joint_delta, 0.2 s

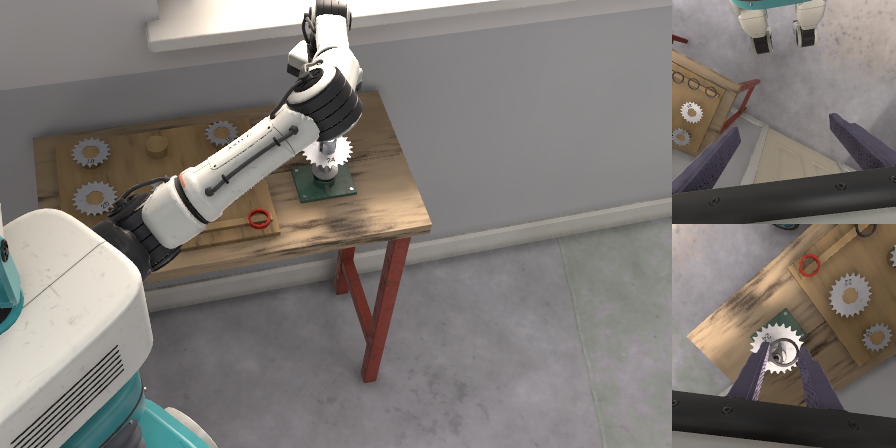R joints 40 129 -77 80 -54 70 -147, 104 -726 186, 0 1 -100, 100 10 1, 42. L joints 141 3 -106 79 -38 91 -111, 371 -37 394, 0 0 -100, 0 100 0, 128. Torso joints 332. Camera -546 210 1403, 32 -51 -80, -79 -61 7

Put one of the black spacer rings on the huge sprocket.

R507467479446496496472487 L500500500500500501500500
